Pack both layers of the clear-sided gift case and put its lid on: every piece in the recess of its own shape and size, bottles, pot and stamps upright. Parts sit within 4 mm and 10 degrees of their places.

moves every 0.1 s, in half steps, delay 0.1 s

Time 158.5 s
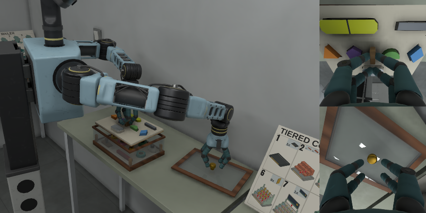C523 R562660488500600500600500490037t518473631i519526631m481527631r481473631e512577436 L470638525490599490569500427006t519511630i519489630m481495628r481505628e437577597

hold
R496498501 L495498504
R494496502
L495498504
hold
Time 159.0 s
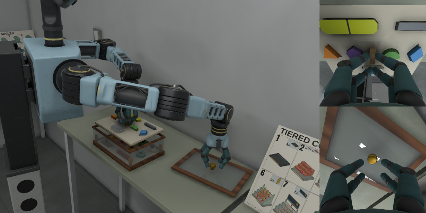C523 R562660488500600500600500490037t518473631i519526631m481527631r481473631e512577436 L470638526490599490569500427006t519511630i519489630m481495628r481505628e437577597

hold
hold
L497502503507502502500
L497506503511502504500
L497510503511502504500
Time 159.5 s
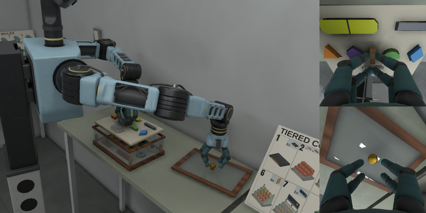C523 R562660488500600500600500490037t518473631i519526631m481527631r481473631e512577436 L470639526489599492568502427006t519511630i519489630m481495628r481505628e438577596

L498512501
L498512501
L497512500
L496508498
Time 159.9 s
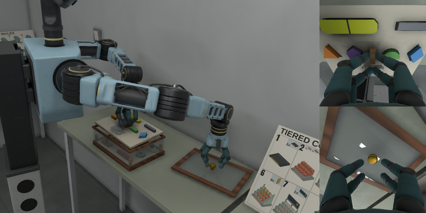C523 R562660488500600500600500490037t518473631i519526631m481527631r481473631e512577436 L470641526487599496568506427006t519511630i519489630m481495628r481505628e439578595

L496504493
L497502490
L497500487
L496502493497500500500
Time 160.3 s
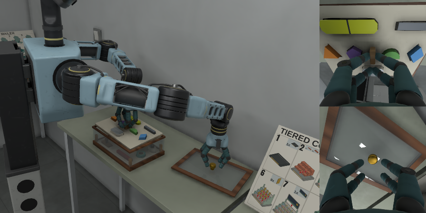C523 R562660488500600500600500490037t518473631i519526631m481527631r481473631e512577436 L470642525487599496568506427006t519511630i519489630m481495628r481505628e440578594

L496504498493500501500
L498508504489500499500
L498512507487500500500
L499514508t500484493m500520488
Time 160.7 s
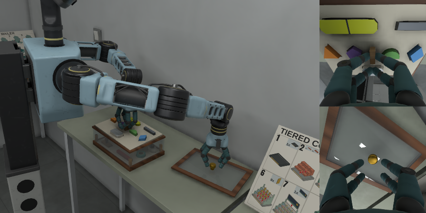C523 R562660488500600500600500490037t518473631i519526631m481527631r481473631e512577436 L469643525487599492568503427006t519510630i519488630m481495628r481505628e438580595

L498514507r500480488
L499510506
hold
L497500503t500485493i500526485m500519489r500481489
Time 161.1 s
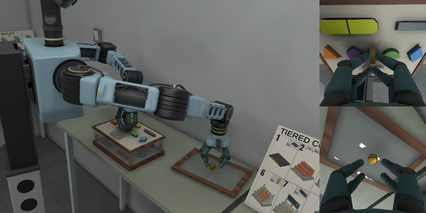C523 R562660488500600500600500490037t518473631i519526631m481527631r481473631e512577436 L470646526487599489568501427006t519511630i519489630m481495628r481505628e437581596

hold
hold
L497506500
L497514500i501525486m500518490r500482490
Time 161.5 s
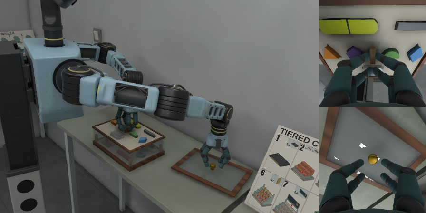C523 R562660488500600500600500490037t518473631i519526631m481527631r481473631e512577436 L470646526487599489568501427006t519511630i519489630m481495628r481505628e437581596

L498522501
L498524501
L498522501t500486494
L497518500
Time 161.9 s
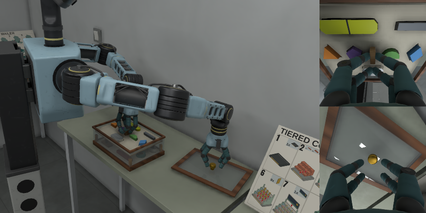C523 R562660488500600500600500490037t518473631i519526631m481527631r481473631e512577436 L470650526487599489568501427006t519511630i519489630m481495628r481505628e437583596

L498514501
L500510503
L498506501
L496504501t500489496i501519491m500513493r500487493
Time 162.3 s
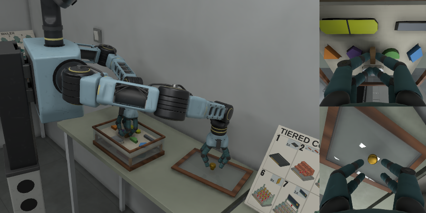C523 R562660488500600500600500490037t518473631i519526631m481527631r481473631e512577436 L470653526487599489568501427006t519511630i519489630m481495628r481505628e437584596

L496502501t500496499i500507498m500505498r500495498
Lt500501500i500499500m500499500r500501500
Lt500503500i500497500m500497500r500503500
Lt500504500i500496500m500496500r500504500
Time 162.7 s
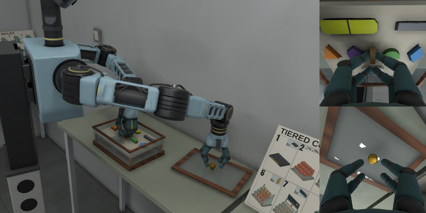C523 R562660488500600500600500490037t518473631i519526631m481527631r481473631e512577436 L470653526487599489568501427010t519513631i519487631m481493629r481507629e437584596

hold
L498500501i500499500m500496500r500504500
Li500499500m500495501r500505501
Lt500501500m500495502r500505502
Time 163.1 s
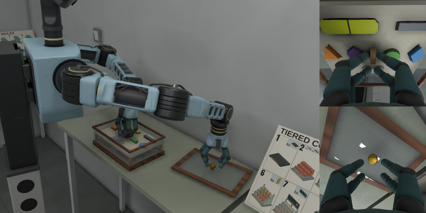C523 R562660488500600500600500490037t518473631i519526631m481527631r481473631e512577436 L470653526487599489568501427016t519516631i519484631m481488629r481512629e437585596

Lm500495502r500504502
Li500499500r500503501
hold
Lr500502500
hold
L497498500
L497496500
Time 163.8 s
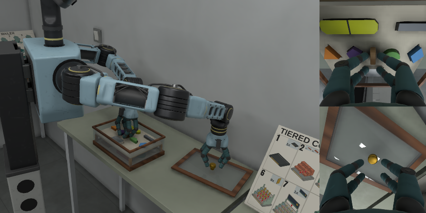C523 R562660488500600500600500490037t518473631i519526631m481527631r481473631e512577436 L470653526487599489568501427018t519517631i519483631m481484631r481517631e437585596

L497490500
L497474503
L498460507
L499454524
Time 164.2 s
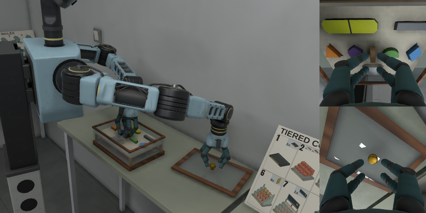C523 R562660488500600500600500490037t518473631i519526631m481527631r481473631e512577436 L470650526487599489568501427018t519517631i519483631m481484631r481517631e437583596

L501456546502500499500
L504462574502500496500
L506470599503500495500
L509478622505500493500
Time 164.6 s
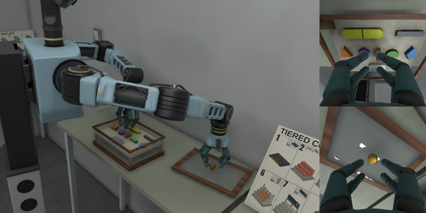C523 R562660488500600500600500490037t518473631i519526631m481527631r481473631e512577436 L471643536489599490568500427018t519517631i519483631m481484631r481517631e431579602

L509486637508500494500
L511492649509500492500
L512496653509500492500
L513502655509500492500
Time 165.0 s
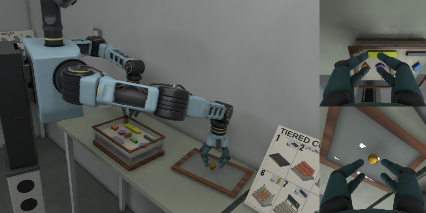C523 R562660488500600500600500490037t518473631i519526631m481527631r481473631e512577436 L473641560493600493568500427018t519517631i519483631m481484631r481517631e418576611

L513508655506500492500
L512514653506500492500
L511520646508500494500e456496516
L510528629508500494500
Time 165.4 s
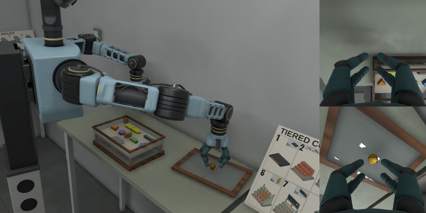C523 R562660488500600500600500490037t518473631i519526631m481527631r481473631e512577436 L476643585497600496568499427018t519517631i519483631m481484631r481517631e407576616

L508534607508500494500
L506538573
L503538544505500496500
L501530520
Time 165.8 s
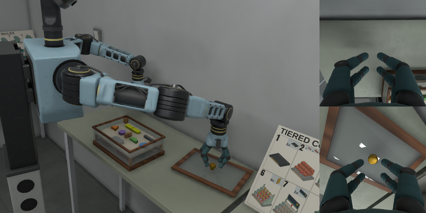C523 R562660488500600500600500490037t518473631i519526631m481527631r481473631e512577436 L477649600500600499568500427018t519517631i519483631m481484631r481517631e404577617

L499520508
hold
hold
hold
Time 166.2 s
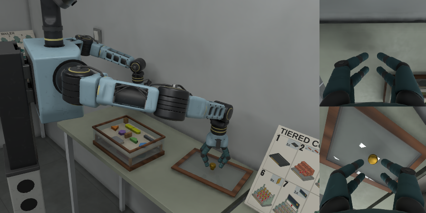C523 R562660488500600500600500490037t518473631i519526631m481527631r481473631e512577436 L477652601500600500568500427018t519517631i519483631m481484631r481517631e404578616

L499500498
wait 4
L497500497
hold
hold
L499498498
L499498498
hold
hold
R499508498500502500500
R497518497
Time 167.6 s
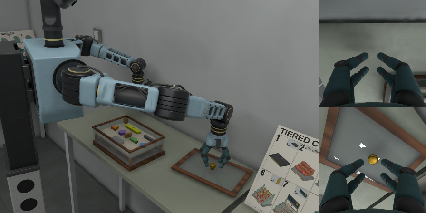C523 R562660488500600500600500490037t518473631i519526631m481527631r481473631e512578436 L477652601500600500568500427018t519517631i519483631m481484631r481517631e404578616

R497526497
R497530497
R499530498
R499526498t500506500i500493500m500494500r500506500
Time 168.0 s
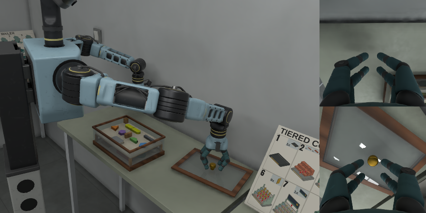C523 R562664488499600500599501489037t518473631i519526631m481527631r481473631e512580438 L477652601500600500568500427018t519517631i519483631m481484631r481517631e404578616

R497518500t500512500i500488500m500488500r500512500
R497512500t500511500r500512500
R497506500t500506498i500489496m500490497r500510497
Rt500513493i500476488m500479490r500520490
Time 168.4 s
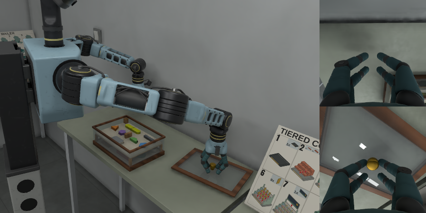C523 R562667488499600500599501489022t518481632i519519632m481516631r481484631e512581439 L477652601500600500568500427018t519517631i519483631m481484631r481517631e404578616

Rt500522489i500464479m500470482r500529482
Rt500522489
Rt500522489i500466479
Ri500466479
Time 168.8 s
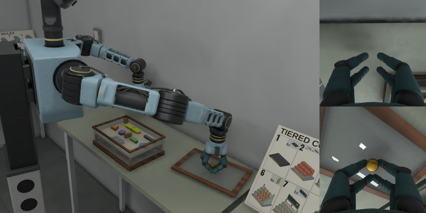C523 R562668488500600500599500489018t518483630i519516630m481505626r481495625e512581439 L477652601500600500568500427018t519517631i519483631m481484631r481517631e404578616

Rt500522489
hold
R497494500
R497488500
R497472500
R497456500
R497434500
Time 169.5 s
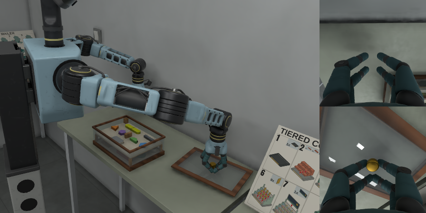C523 R562666488500600500599500489017t518483629i519516630m481505626r481495625e512580438 L478652601500600500568500427018t519517631i519483631m481484631r481517631e404578616

R494418499
R483402504500502500500
R463398512
R437404524500504500500
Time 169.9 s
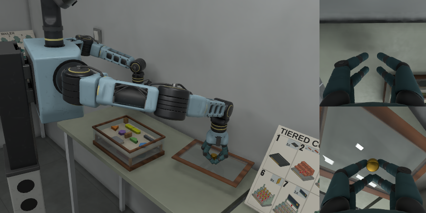C523 R561653488500600500599500489017t518483629i519516630m481505626r481495625e511573433 L478652601500600500568500427018t519517631i519483631m481484631r481517631e404578616

R413418533500506500500
R395434539500506500500
R386446544500506500500e495470488
R382456545500506503500
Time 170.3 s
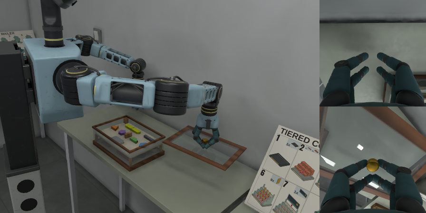C523 R547640494501600500599499486017t518483629i519516630m481505626r481495625e510568428 L477652601500600500568500427018t519517631i519483631m481484631r481517631e404578616

R379464545500508503500
R378470546
R376476547501506502500
R376480547501506502500
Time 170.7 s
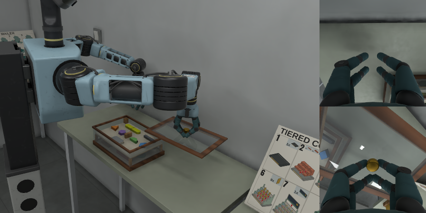C523 R528634501501600500598499482017t518483629i519516630m481505626r481495625e510565429 L477652601500600500568500427018t519517631i519483631m481484631r481517631e404578616

R373482547501508502500
R373486547500508503500
R373490547500508503500e508484560
R376494547501506502500
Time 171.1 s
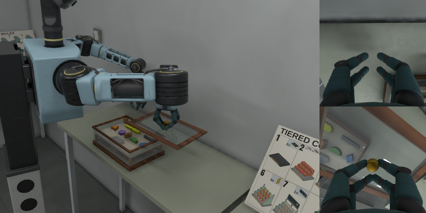C523 R508632509500600500598500478017t518483629i519516630m481505626r481495625e511563436 L477652601500600500568500427018t519517631i519483631m481484631r481517631e404578616

R376498547501506502500
R375502546501506502500
R376508545501508502500
R385518543
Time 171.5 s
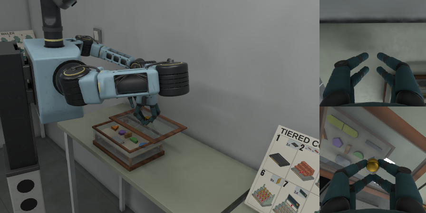C523 R488632518500600500597500475017t518483629i519516630m481505626r481495625e512561449 L477652601500600500568500427018t519517631i519483631m481484631r481517631e404578616

R398526537501506502500
R428534526
R457536514
R480530504
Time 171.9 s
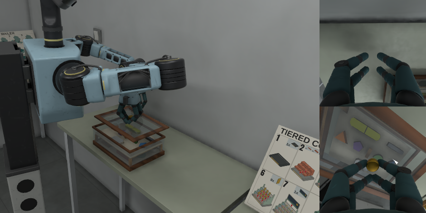C523 R472636524500600500596500472017t518483629i519516630m481505626r481495625e511564461 L477652601500600500568500427018t519517631i519483631m481484631r481517631e404578616

R492520499
hold
hold
hold
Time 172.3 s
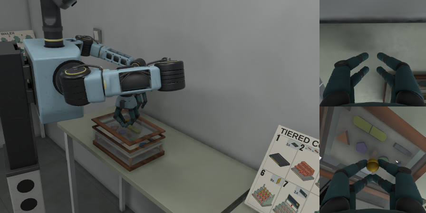C523 R471640524500600500596500472017t518483629i519516630m481505626r481495625e511565462 L477652601500600500568500427018t519517631i519483631m481484631r481517631e404578616

hold
hold
hold
R501500494
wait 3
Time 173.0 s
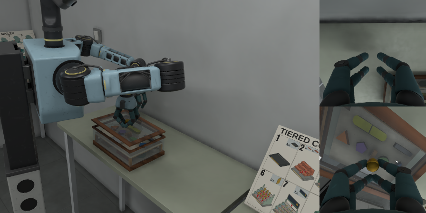C523 R471640524500600500596500472017t518483629i519516630m481505626r481495625e511565462 L477652601500600500568500427018t519517631i519483631m481484631r481517631e404578616

Rt500521490i500465478
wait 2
R500500500502500499500
R498504501502500496500
R498508504503500495500
R498510504505500493500
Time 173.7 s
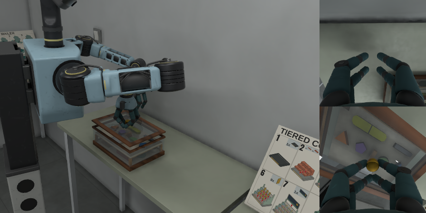C523 R471641524501600501596499472017t518483629i519516630m481505626r481495625e511566462 L477652601500600500568500427018t519517631i519483631m481484631r481517631e404578616

R498512504
R497512500
R499512498
R499510496
